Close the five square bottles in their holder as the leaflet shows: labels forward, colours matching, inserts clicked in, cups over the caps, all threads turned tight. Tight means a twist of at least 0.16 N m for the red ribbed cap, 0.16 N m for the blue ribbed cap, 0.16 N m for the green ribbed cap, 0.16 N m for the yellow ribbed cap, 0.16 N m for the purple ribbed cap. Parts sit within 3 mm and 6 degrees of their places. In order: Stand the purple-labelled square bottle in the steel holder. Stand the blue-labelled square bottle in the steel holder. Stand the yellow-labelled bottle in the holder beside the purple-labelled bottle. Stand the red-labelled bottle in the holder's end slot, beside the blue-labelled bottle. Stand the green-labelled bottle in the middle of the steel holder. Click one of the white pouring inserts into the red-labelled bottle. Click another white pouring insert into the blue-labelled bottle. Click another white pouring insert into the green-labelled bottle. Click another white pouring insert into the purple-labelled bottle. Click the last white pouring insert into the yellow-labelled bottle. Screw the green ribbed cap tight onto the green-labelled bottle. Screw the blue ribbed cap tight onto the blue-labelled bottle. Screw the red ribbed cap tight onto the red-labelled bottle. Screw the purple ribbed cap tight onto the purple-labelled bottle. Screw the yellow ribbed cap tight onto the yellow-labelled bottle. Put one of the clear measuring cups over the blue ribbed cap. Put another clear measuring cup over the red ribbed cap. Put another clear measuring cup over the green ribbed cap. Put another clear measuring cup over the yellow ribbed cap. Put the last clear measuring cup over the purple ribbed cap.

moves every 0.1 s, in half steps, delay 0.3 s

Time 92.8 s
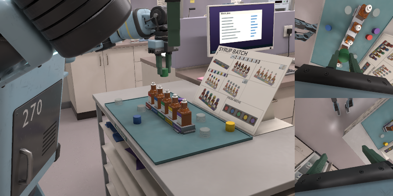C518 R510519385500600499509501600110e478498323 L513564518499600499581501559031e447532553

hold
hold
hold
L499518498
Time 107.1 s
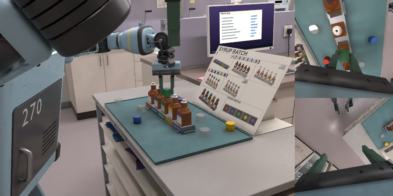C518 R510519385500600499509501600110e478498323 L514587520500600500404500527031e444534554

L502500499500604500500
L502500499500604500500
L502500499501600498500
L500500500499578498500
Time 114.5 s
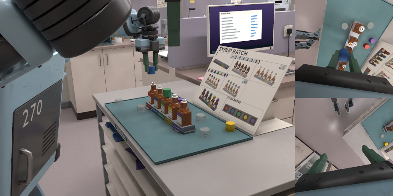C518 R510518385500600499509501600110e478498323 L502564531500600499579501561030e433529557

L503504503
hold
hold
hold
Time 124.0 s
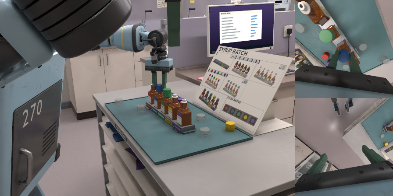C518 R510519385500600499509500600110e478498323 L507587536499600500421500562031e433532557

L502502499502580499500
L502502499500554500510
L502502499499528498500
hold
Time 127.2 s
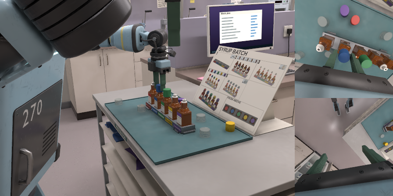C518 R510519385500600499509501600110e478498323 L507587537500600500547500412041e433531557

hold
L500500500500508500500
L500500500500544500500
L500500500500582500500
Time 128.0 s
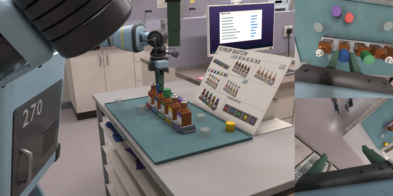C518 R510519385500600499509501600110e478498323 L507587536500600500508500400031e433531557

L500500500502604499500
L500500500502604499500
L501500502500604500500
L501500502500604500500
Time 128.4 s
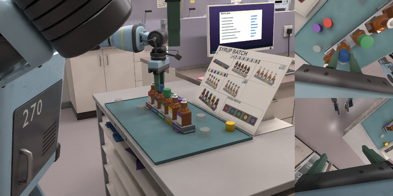C518 R510519385500600499509501600110e478498323 L507587536500600500436500423031e433532557

L500500500502604499500
L500500500502604499500
L501500502502604499500
L501500502499604498500
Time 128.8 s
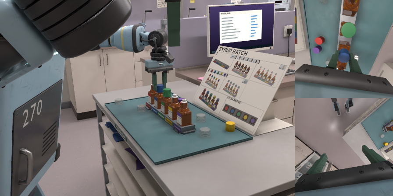C518 R510519385500600499509501600110e478498323 L507587536500600499401500490031e433532557

L501500502499604498500
L500500500502604499500
L502500499502604499500
L502500499502600499500
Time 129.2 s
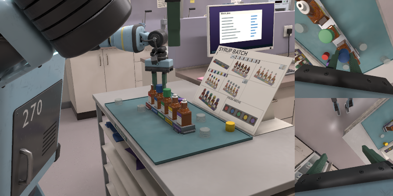C518 R510519385500600499509501600110e478498323 L507587537500600499421500562031e433531557

L500500500501578498500
L500500500499554498500
L501500502499530498500
hold
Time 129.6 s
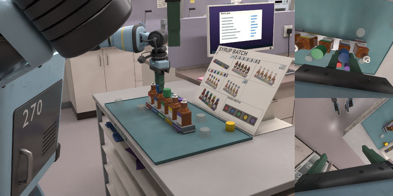C518 R510519385500600499509501600110e478498323 L507587537499600500483500599031e433532557

L500500500
hold
L500500500500506500515
hold
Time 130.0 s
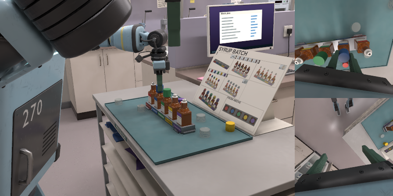C518 R510519385500600499509500600110e478498323 L507587537500600499499501600031e433531557

hold
hold
L500498500500500500504
L500484500500494500500
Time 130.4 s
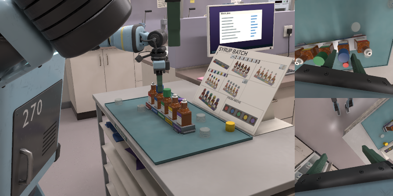C518 R510519385500600499509501600110e478498323 L507587537500600499501501600046e433531557

L504468501500486500500
L514454504501460502500
L525448507500432500500
L536456510500416500500
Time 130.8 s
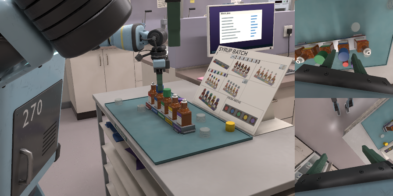C518 R510519385500600499509501600110e478498323 L508584537500600500496500600050e433531557

L544470515500410500500
L551484517500408500500
L552494516500406500500e554528476
L552506516500406500500e552514477
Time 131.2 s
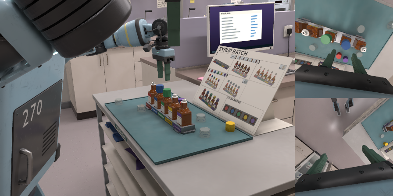C518 R510519385500600499509501600110e478498323 L515575539500600500442500582050e442539554

L551514517500408500500e544506479
L546528514500408500500e534508482
L539538512500406500500e527510484
L527546509500408500500
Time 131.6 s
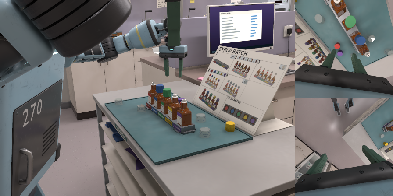C518 R510519385500600499509501600110e478498323 L526575543500600500403500526050e453544549

L521552507502410499500
L514566504502416499500
L509574504499428498500
L505562503499456498500
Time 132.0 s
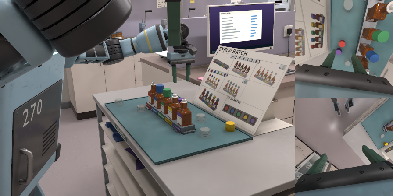C518 R510518385500600499509501600110e478498323 L533585545499600500409499459050e458547546

L502542501
L500520500
hold
L500500500
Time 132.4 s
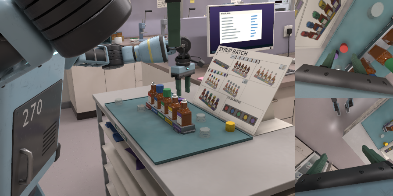C518 R510519385500600499509501600110e478498323 L534597545500600500429500430050e457551545

hold
hold
L500516500
L500532500
L500546500
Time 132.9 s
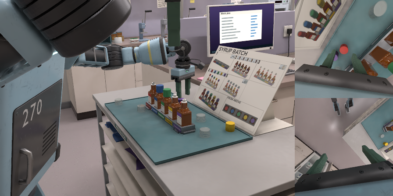C518 R510519385500600499509501600110e478498323 L534598545500600500428500430050e457551545

L500550500
L500542500
L500526500
L500510500
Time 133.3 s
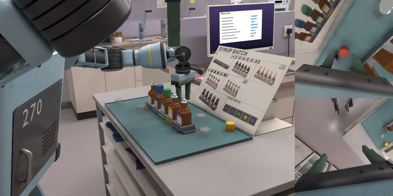C518 R510519385500600499509501600110e478498323 L534607545500600500428500430050e457554545

hold
hold
L500500500500500500470
hold
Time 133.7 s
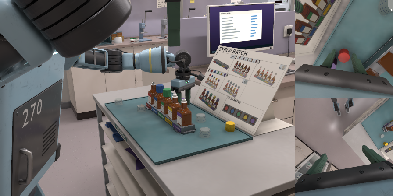C518 R510518385500600499509501600110e478498323 L534611545500600500428500430050e457555544

hold
hold
hold
hold
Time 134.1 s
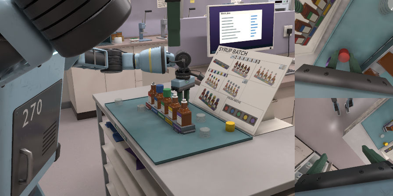C518 R510519385500600499509501600110e478498323 L534611545500600500428500430031e457555544

L500484500
L500464500500494500500
L498438501500470500500
L498422499500442500500
L496426501500422500500
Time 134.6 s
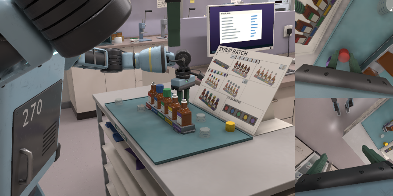C518 R510519385500600499509501600110e478498323 L534607545500600500429500429031e457554545

L496438501498412501500
L494446502498406501500
L492448502500406500500
L492448502501406502500
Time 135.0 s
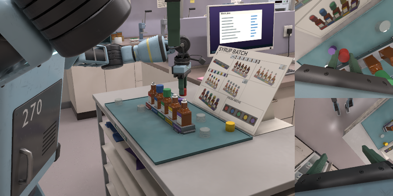C518 R510519385500600499509501600110e478498323 L533592545500600500475500403031e457550546

L490450501498406501500e502480506
L488452501498404501500e493470510
L483452505500404500500e489466513
L479450506500406500500e487468512
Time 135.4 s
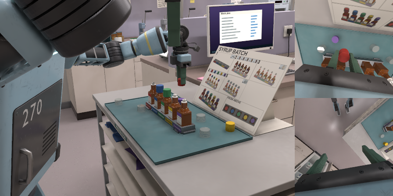C518 R510519385500600499509501600110e478498323 L532581545500600500543500410031e457547547

L474456505498406501500e485474513
L471458506498406501500e481482512
L465466508499406502500
L459474510500406500500
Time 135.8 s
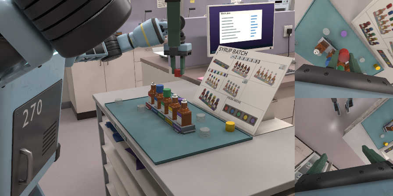C518 R510518385500600499509501600110e478498323 L527570547501600500592499460031e454540549

L451486512500406500500
L449492512498404501500
L448496513498406501500
L438500516498412501500
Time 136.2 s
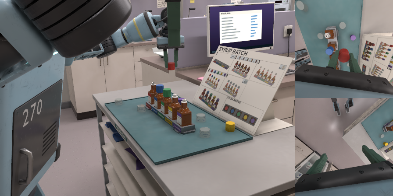C518 R510519385500600499509500600110e478498323 L518565549500600501596499528031e446537553

L430502516498422501500
L443508512498450501500
L467516507500478500500
L488514503500494500500
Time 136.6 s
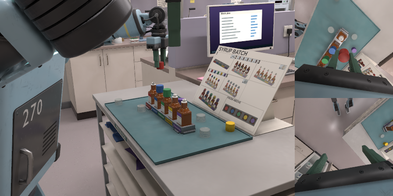C518 R510519385500600499509500600110e478498323 L505565552500600500559500581031e430527557

L498506501
hold
hold
hold
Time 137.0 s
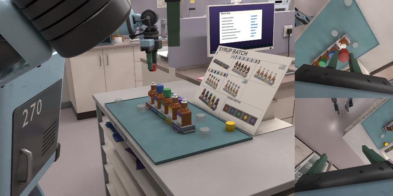C518 R510519385500600499509501600110e478498323 L501567553500600500551500586031e424522558

L500516500
L500538500
L500560500
L500572500
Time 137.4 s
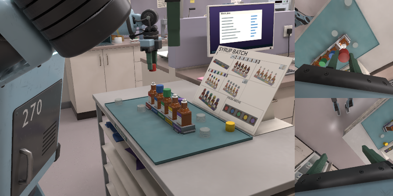C518 R510518385500600499509501600110e478498323 L501568553500600500551500586031e424522558

L500560500
L500540500
L500526500
L498520501
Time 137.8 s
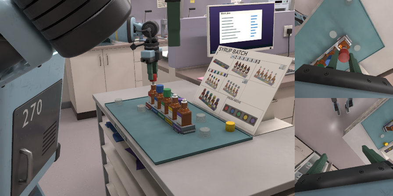C518 R510519385500600499509501600110e478498323 L501581552500600500551500586031e424522558

L500510500
hold
hold
L501504502
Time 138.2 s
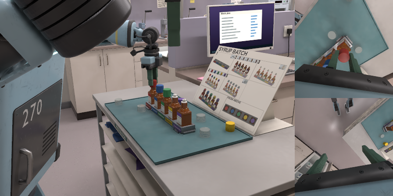C518 R510518385500600499509500600110e478498323 L501585552500600500551500586031e424522558

L501504502500508500500
L501504502500546500500
L500504500500586500500
L500504500500608500500
L500504500502612499500
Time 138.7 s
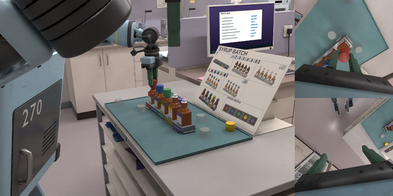C518 R510519385500600500509500600110e478498323 L501585552500600500556500583031e424523558

L500504500500614500500
L501504502500614500500
L501504502500612500500
L500504500500612500500e498506501
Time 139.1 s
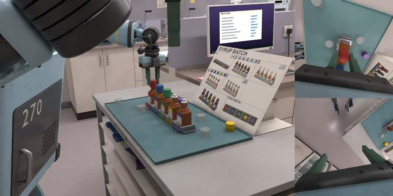C518 R510519385500600499509500600110e478498323 L501585552500600500598500520031e424522558

L500504500500614500500
L500504500500614500500
L498504501500612500500
L498504501500612500500
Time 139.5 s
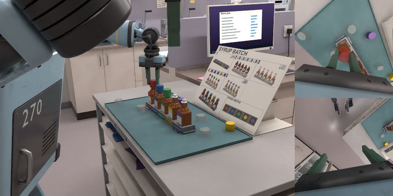C518 R510519385500600500509500600110e478498323 L501585553500600500581500441031e424523558

L500504500500614500500
L500504500500614500500
L500504500500614500500
L498504501500612500500
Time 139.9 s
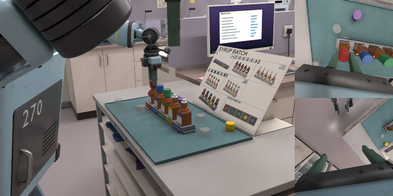C518 R510518385500600499509500600110e478498323 L501586552500600500511500401031e424523558

L499504502500612500500
L501504502502614499500
L500504500502614499500e498506501
L500504500500612500500
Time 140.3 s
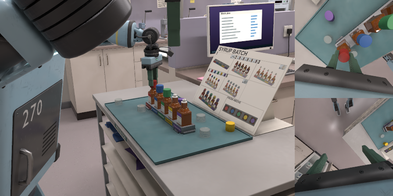C518 R510519385500600499509500600110e478498323 L501586552500600500434500425031e424522558

L500504500500612500500
L500504500502614499500
L500504500502614499500
L500506500500612500500
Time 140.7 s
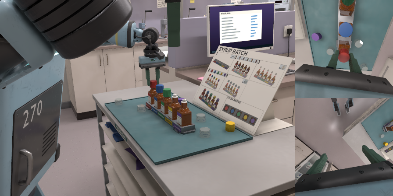C518 R510519385500600499509501600110e478498323 L501586553500600500400500498031e424523558

L501506502500612500500
L500504500502610499500
L500504500502588499500
L500504500500560500510
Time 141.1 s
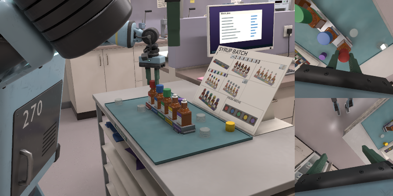C518 R510518385500600499509500600110e478498323 L501586553500600500431500572031e424523558

L500504500500530500509
L500504500500510500500
hold
hold
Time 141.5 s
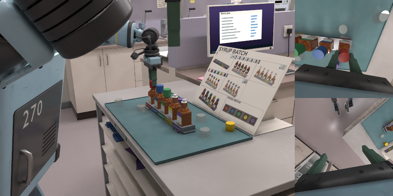C518 R510519385500600499509501600110e478498323 L501586553500600500480500598031e424523558

hold
L500502500500494500500
L500500500500458500500
L500500500500418500500e502510501
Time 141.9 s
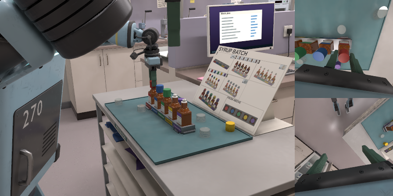C518 R510519385500600499509501600110e478498323 L501586553500600500481500598040e424523558

L500500500500400500500
L502498501500398500500
L500504500498396501500
L502500499499396498500
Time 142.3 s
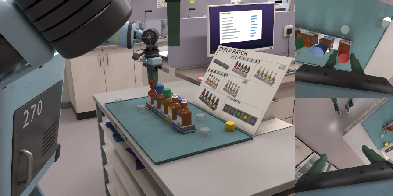C518 R510518385500600499509501600110e478497323 L501586552500600500444500583040e424524558

L500498500500396500500
L500500500498396501500
L500500500498396499500
L500500500500398500500
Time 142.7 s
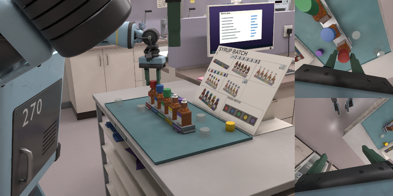C518 R510519385500600499509501600110e478497323 L501587553500600500402500521040e424523558

L500500500500398500500
L500500500500396500500
L500500500500396500500
L500500500500396500500
